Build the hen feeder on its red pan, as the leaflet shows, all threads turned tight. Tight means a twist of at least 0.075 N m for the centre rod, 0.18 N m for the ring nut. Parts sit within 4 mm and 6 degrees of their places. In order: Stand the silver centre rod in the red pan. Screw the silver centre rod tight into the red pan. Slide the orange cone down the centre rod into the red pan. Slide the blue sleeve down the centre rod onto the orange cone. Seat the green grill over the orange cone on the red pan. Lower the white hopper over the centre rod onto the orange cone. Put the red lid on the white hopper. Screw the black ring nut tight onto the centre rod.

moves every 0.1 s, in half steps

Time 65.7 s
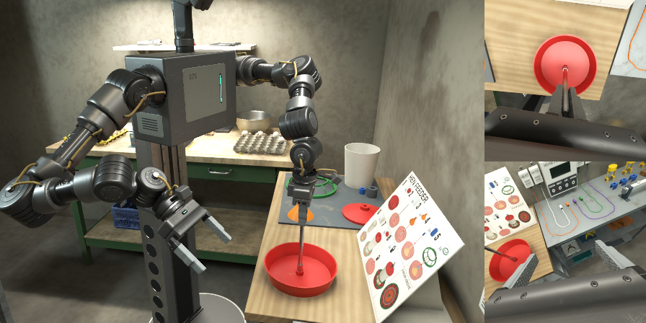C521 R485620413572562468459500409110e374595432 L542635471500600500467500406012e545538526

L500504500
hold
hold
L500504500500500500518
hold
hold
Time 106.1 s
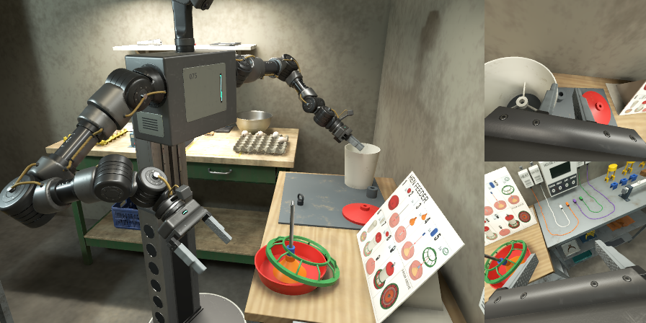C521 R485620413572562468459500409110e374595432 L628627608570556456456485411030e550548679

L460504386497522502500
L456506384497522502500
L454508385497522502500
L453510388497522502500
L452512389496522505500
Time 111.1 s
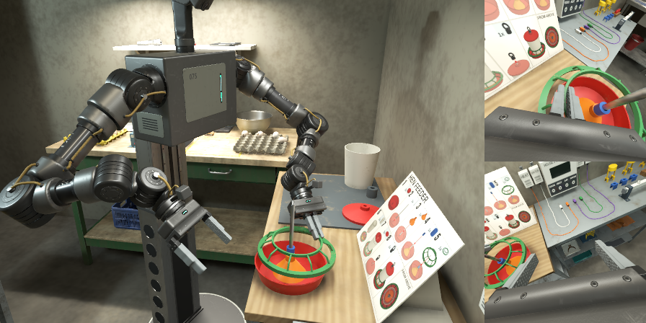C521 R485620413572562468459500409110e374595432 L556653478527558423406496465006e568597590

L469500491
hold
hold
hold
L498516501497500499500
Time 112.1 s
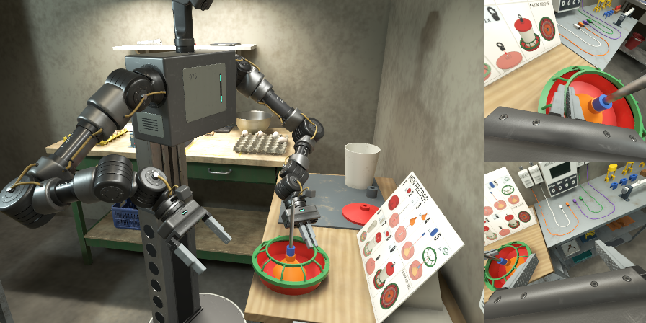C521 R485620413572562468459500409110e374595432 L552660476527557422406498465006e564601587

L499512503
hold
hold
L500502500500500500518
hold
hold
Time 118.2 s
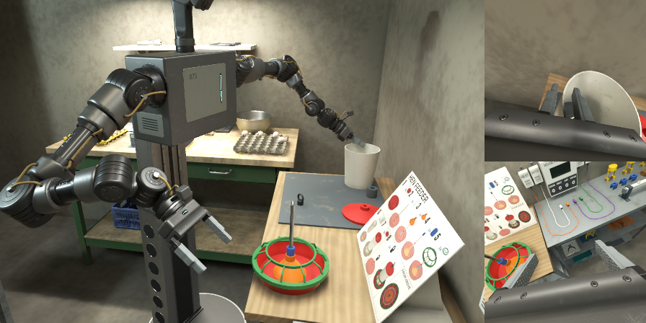C521 R485620413572562468459500409110e374595432 L643636648580557479481491402027e549548680

L503514501500498500473
L500504500
L499500498
hold
L500494500
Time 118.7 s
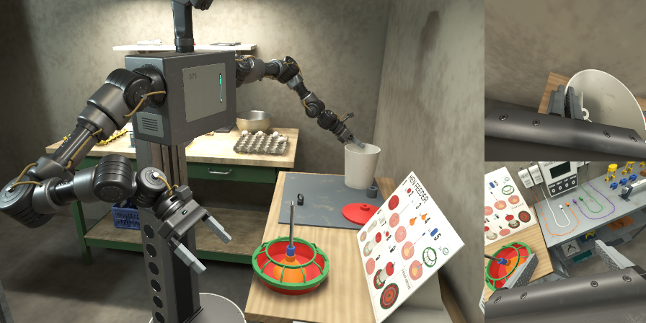C521 R485620413572562468459500409110e374595432 L643637649580557480482491402006e550550679

L499466498
L497436492500502500500
L481426465498506501500
L463430433497512499500
L453444409497516499500
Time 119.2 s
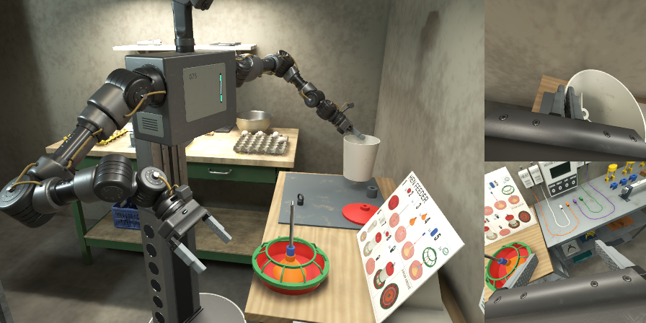C521 R485620413572562468459500409110e374595432 L638623640579557476476491403006e544543683

L451454399497516499500
L450460397498516501500
L447462396498518501500
L446460399499518498500
L446460399497518499500
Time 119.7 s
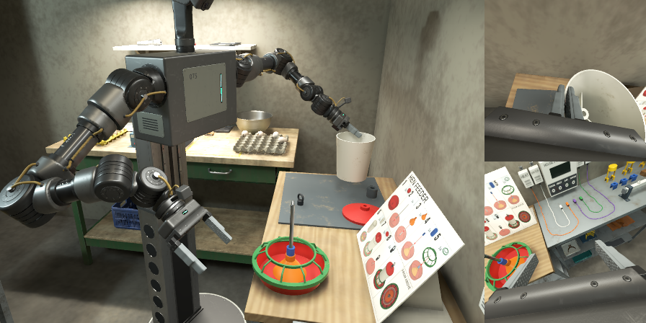C521 R485620413572562468459500409110e374595432 L626613614574557465463491408006e543540684

L447458396497518499500
L447460396498518501500
L447462396498518501500
L445462397498518501500
L446462399498516501500
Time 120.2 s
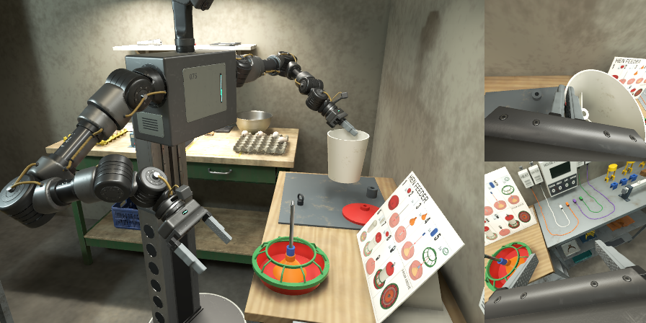C521 R485620413572562468459500409110e374595432 L612603587568557453449491415006e548543681

L446460399498516501500
L451460399498518501500e554516447
L454462397498518501500
L461462392498518501500
L464468393498516501500
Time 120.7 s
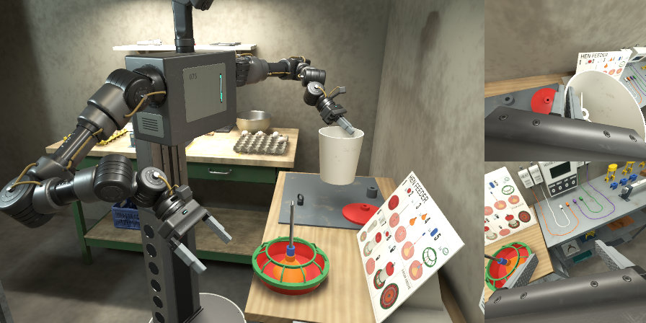C521 R485620413572562468459500409110e374595432 L601594561560557443436490424006e563548667

L464464390498516501500
L460462391498516501500
L453460390498518501500
L446458390498518501500e555466376
L440458396498516501500e545452373
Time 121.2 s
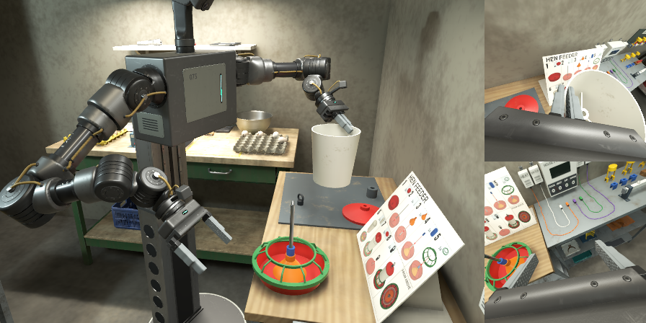C521 R485620413572562467459500409110e374595432 L590584533550556434426490434006e581544638

L433456400500516500500
L429456405500518500500
L427458409498518501500e509426381
L428464411498516501500e498428388
L429466410498518501500
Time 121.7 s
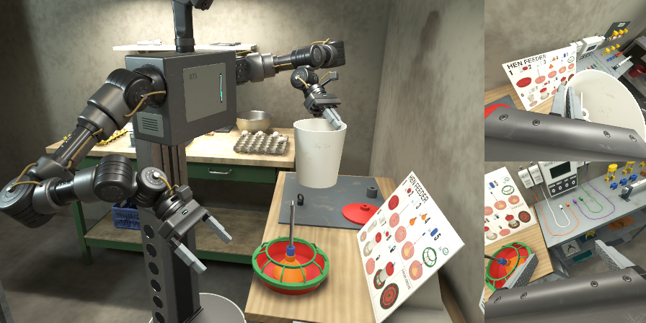C521 R485620413572562468459500409110e374595432 L573574508541556428417490446006e586528606

L432478403499518503500
L438486400498518501500
L440496396498518501500
L442502399498518501500
L450502413498516501500e482514426
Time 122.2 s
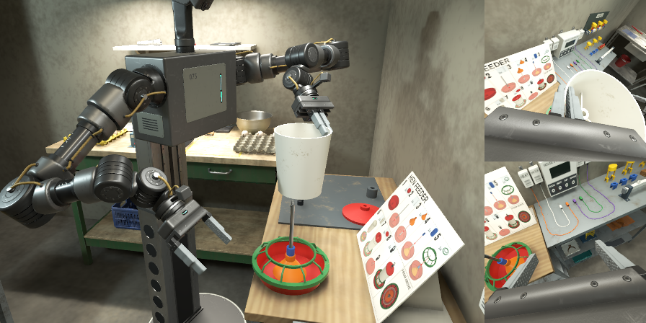C521 R485620413572562468459500409110e374595432 L557572482529556423409490459006e583527581

L460502433498514501500
L477500463
hold
L501498502
hold
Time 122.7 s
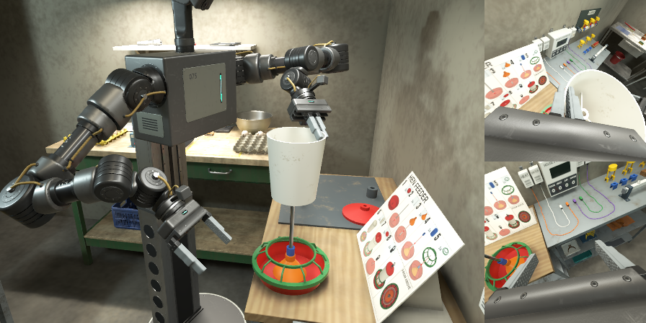C521 R485620413572562468459500409110e374595432 L554573475525556421407490464006e581529573

hold
hold
hold
L498498501
hold
hold
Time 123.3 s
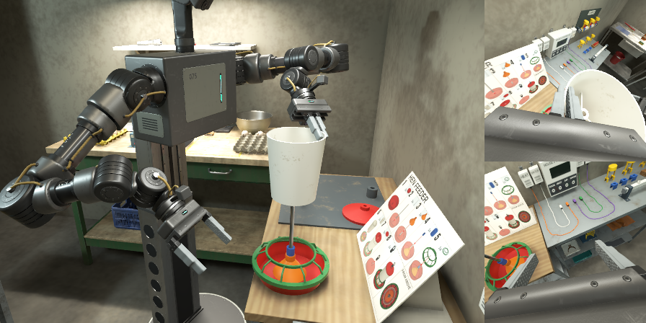C521 R485620413572562468459500409110e374595432 L553573475525556421407490464006e581529573

hold
hold
L498524501500500500500
L498552501502500499500
L499568503
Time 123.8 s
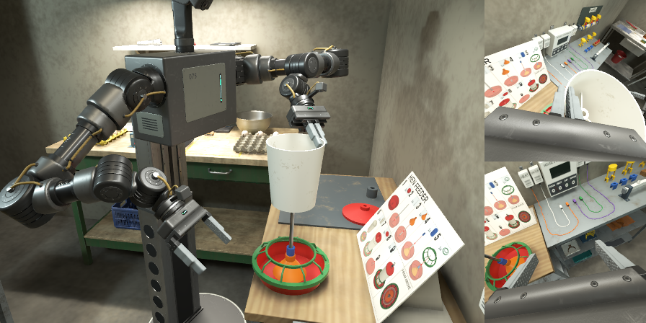C521 R485620413572562468459500409110e374595432 L553579475525556421407491463006e581533573

L501568502501500502500
L499562503
L499554503
L499548503
L498542501
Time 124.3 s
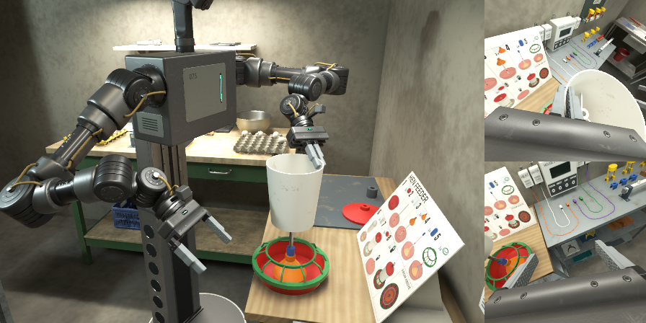C521 R485620413572562468459500409110e374595432 L553594475525557422407491463006e582548574

L498538501
L498538501
L501552502e499546517
L499568503
L499580503
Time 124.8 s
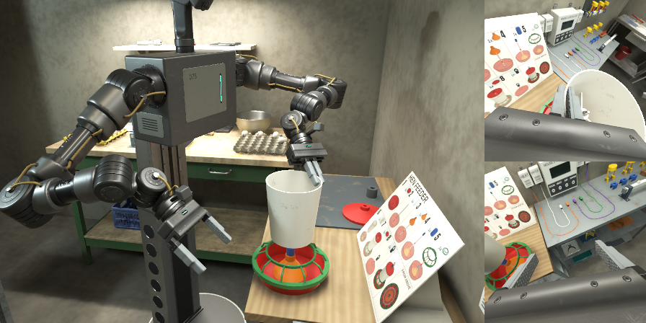C521 R485620413572562468459500409110e374595432 L553608475525557422407491463006e581560578

L499580503
L499582503
L498580501
L498568501e487540510
L498552501e490528506
